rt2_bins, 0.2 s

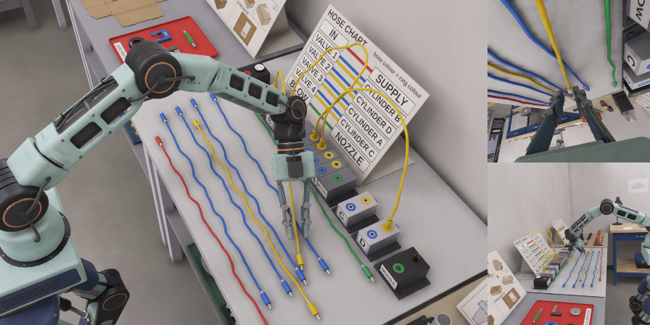R 579 -178 49, -23 -67 -71, 94 -33 1, 24. Base. Camera 149 -757 1121, 29 58 -76, 90 -44 0

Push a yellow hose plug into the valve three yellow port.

0 124 115 123 128 129 127 229 128 128 128
